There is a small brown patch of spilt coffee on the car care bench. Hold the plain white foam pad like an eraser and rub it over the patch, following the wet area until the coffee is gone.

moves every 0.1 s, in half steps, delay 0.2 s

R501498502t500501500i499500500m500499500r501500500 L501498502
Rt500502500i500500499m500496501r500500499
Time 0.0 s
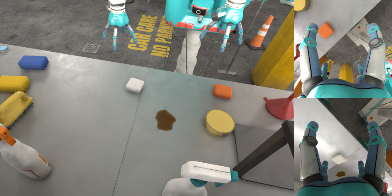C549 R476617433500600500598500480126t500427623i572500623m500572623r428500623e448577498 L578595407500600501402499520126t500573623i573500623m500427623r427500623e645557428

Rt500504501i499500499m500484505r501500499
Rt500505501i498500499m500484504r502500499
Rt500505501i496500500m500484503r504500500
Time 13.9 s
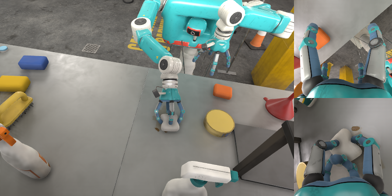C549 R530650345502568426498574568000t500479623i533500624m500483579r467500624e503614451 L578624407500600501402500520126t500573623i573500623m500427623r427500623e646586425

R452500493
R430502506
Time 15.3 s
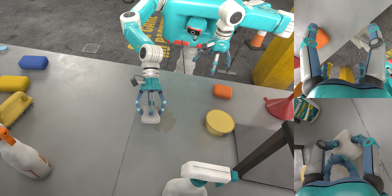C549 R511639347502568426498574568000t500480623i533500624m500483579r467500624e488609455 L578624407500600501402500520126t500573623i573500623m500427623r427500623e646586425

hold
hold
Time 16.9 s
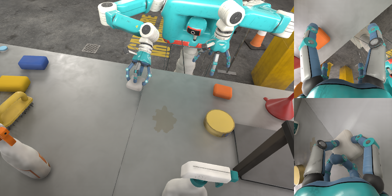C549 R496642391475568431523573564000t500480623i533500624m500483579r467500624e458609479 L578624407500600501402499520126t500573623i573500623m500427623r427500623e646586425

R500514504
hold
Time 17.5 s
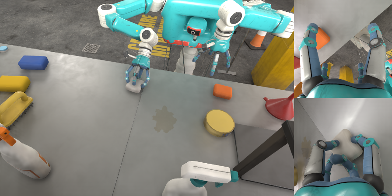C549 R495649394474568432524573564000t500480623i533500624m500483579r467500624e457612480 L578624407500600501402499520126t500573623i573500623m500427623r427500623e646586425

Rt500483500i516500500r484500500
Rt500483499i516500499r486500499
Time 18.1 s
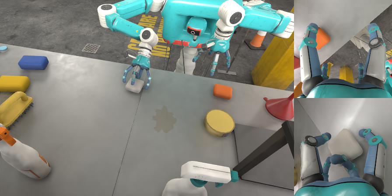C549 R495649394474568432524573564015t500454623i555500624m500483579r446500625e457612480 L578624407500600501402499520126t500573623i573500623m500427623r427500623e646586425

hold
R502486508
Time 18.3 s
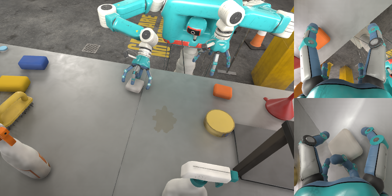C549 R495649394474568432524573564017t500452623i559500624m500483579r442500624e457612480 L578624407500600501402499520126t500573623i573500623m500427623r427500623e646586425

R504470516
R509448525
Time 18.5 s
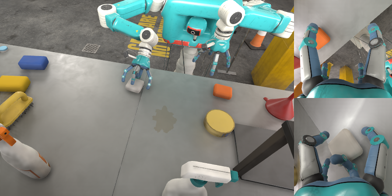C549 R495649394474568432524573564017t500452623i559500623m500483579r441500623e457612480 L578624407500600501402499520126t500573623i573500623m500427623r427500623e646586425

R514430536
R517420546
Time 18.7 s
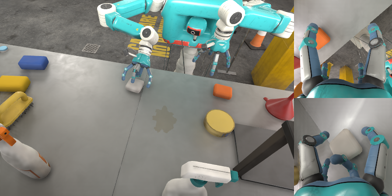C549 R496646395474568432524573564017t500452623i559500623m500483579r441500623e456611481 L578624406500600501402499520126t500573623i573500623m500427623r427500623e646586425

R519418554
R520422555
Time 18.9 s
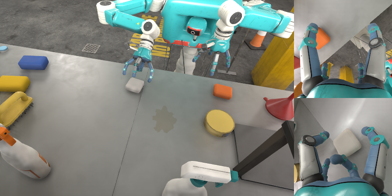C549 R497639399474568432524573564017t500452623i559500623m500483579r441500623e455607481 L578624406500600501402499520126t500573623i573500623m500427623r427500623e646586425

R517430550
R515446538
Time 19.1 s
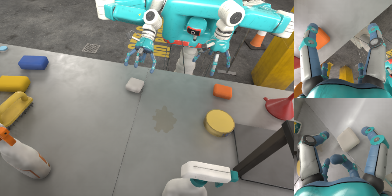C549 R499630404474568431524573564017t500452623i559500623m500483579r441500623e455602483 L578624407500600501402499520126t500573623i573500623m500427623r427500623e646586425

R508466523
R504484511
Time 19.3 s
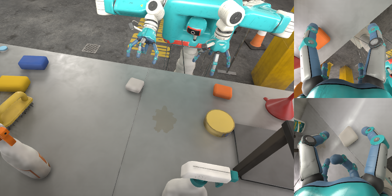C549 R501623410474568431524573564017t500452623i559500623m500483579r441500623e454598484 L578624407500600501402499520126t500573623i573500623m500427623r427500623e646586425

hold
hold
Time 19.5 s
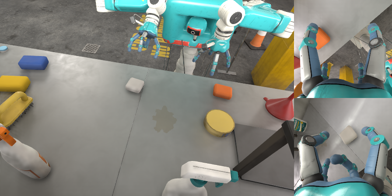C549 R502619412474568432524573564017t500452623i559500623m500483579r441500623e454596484 L578624407500600501402499520126t500573623i573500623m500427623r427500623e646586425

Rt500497500i492500500m500509518r508500500
Rt500488500i500500499m500546543r500500499
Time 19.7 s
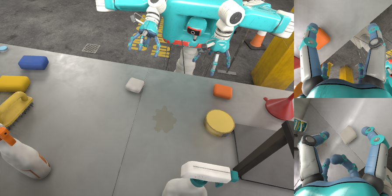C549 R502618413474568432524573564017t500452623i559500623m500483579r441500623e454596484 L578624407500600501402499520126t500573623i573500623m500427623r427500623e646586425

Rt500480500i510500500m500583541r490500500
Rt500479500i517500500m500576527r483500500
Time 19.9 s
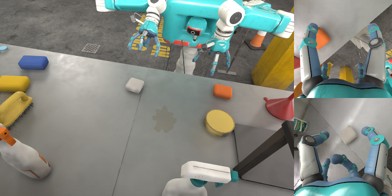C549 R502619413474568432524573564017t500452623i559500623m500483579r441500623e455596484 L578624407500600501402499520126t500573623i573500623m500427623r427500623e646586425

Rt500487500m500555504
Rm500525496
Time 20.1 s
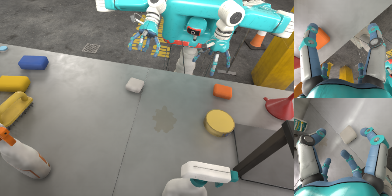C549 R502619413474568432524573564063t500441624i559500623m500517620r441500623e455596484 L578624407500600501402499520126t500573623i573500623m500427623r427500623e646586425

Rt500499500
hold
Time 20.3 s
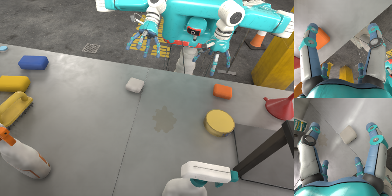C549 R502619413474568432524573564120t500429623i571500623m500562626r429500623e455596484 L578624407500600501402499520126t500573623i573500623m500427623r427500623e646586425

hold
hold
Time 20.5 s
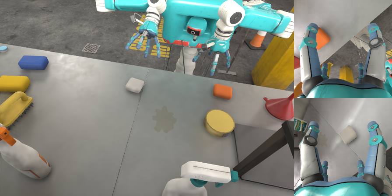C549 R502619413474568432524573564126t500428623i572500623m500570624r428500623e455596484 L578624407500600501402499520126t500573623i573500623m500427623r427500623e646586425

hold
hold
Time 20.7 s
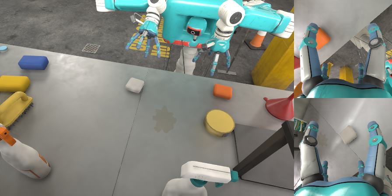C549 R502619413474568432524573564126t500427623i573500623m500572623r427500623e455596484 L578624407500600501402499520126t500573623i573500623m500427623r427500623e646586425

hold
hold
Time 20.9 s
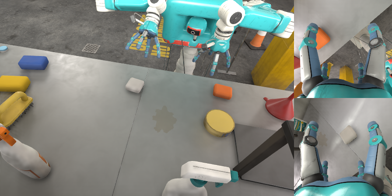C549 R502619413474568432524573564126t500427623i573500623m500572623r427500623e455596484 L578624407500600501402499520126t500573623i573500623m500427623r427500623e646586425

hold
hold
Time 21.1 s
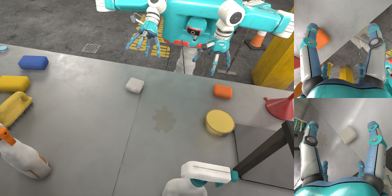C549 R502619413474568432524573564126t500427623i573500623m500572623r427500623e455596484 L578624407500600501402499520126t500573623i573500623m500427623r427500623e646586425

hold
hold
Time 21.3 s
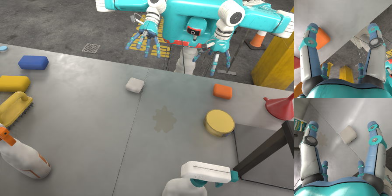C549 R502619413474568432524573564126t500427623i573500623m500572623r427500623e455596484 L578624407500600501402499520126t500573623i573500623m500427623r427500623e646586425

hold
hold
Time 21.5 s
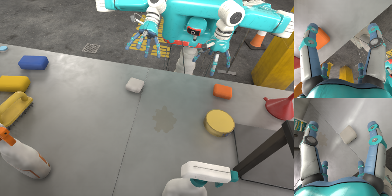C549 R502619413474568432524573564126t500427623i573500623m500572623r427500623e455596484 L578624407500600501402499520126t500573623i573500623m500427623r427500623e646586425

hold
hold
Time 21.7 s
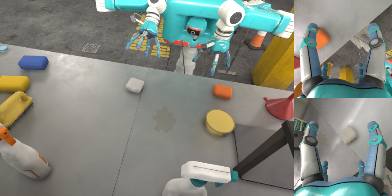C549 R502619413474568432524573564126t500427623i573500623m500572623r427500623e455596484 L578624407500600501402499520126t500573623i573500623m500427623r427500623e646586425

done
